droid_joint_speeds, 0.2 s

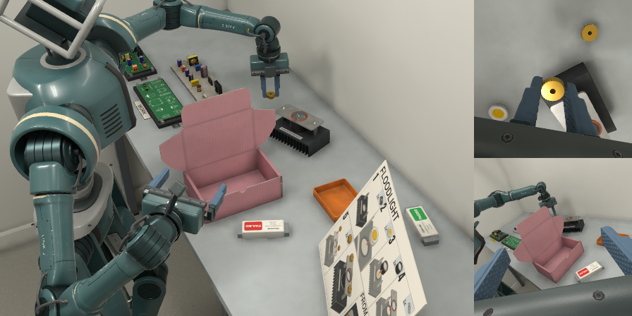R joints 6 46 34 114 -50 90 -36, 349 -296 393, 23 97 -12, 96 -25 -12, 110. L joints 61 69 -67 86 -99 85 112, 459 448 123, 0 -2 -100, 99 12 0, 27. Torso joints 489. Base. Camera 576 -1331 1267, -10 78 -61, 99 8 -7

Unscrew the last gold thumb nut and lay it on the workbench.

[0.00, 0.00, 0.00, 0.00, 0.00, 0.00, 0.00, 0.00, -0.38, 0.25, -0.11, 0.03, 0.04, -0.52, -1.81, 1.00, 0.000, 0.000, 0.000, 0.00]
